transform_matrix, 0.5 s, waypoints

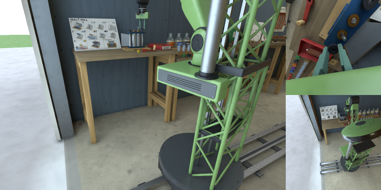R 863 -245 977, 0 0 -100, 81 59 0, 27. Base. Camera -367 773 1018, 70 -59 -40, -64 -77 1
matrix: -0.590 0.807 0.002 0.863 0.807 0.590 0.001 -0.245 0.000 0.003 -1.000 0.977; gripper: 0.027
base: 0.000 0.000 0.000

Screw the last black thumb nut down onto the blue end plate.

matrix: -0.717 0.697 0.002 0.863 0.697 0.717 0.001 -0.245 0.000 0.002 -1.000 0.969; gripper: 0.000
